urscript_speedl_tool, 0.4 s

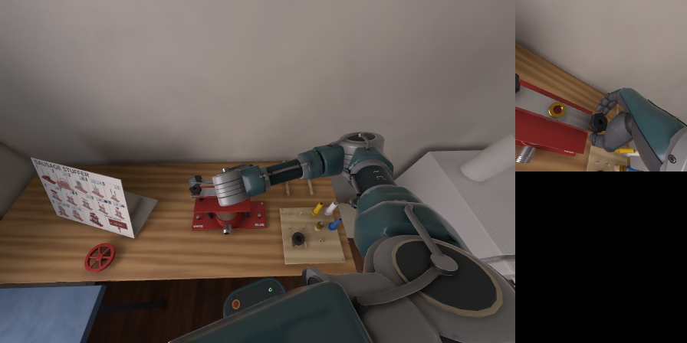R -51 564 315, 5 100 2, 16 -2 99, 43, tips 14 17 124, 24 75 125, 6 75 125, -10 42 58, -22 41 52. Base. Camera 839, 0 83 56, 100 0 0

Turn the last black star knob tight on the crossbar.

speedl(in_tool([0.000, 0.002, 0.001, -0.02, 0.01, -0.59]), a=5)
rq_move(132)
set_thumb([0.002, 0.001, 0.000])
set_index([0.000, 0.000, 0.000])
set_middle([0.000, 0.000, 0.000])
set_ring([0.000, -0.001, 0.011])
set_little([0.001, -0.002, 0.009])
set_base([0.000, 0.000, 0.000])
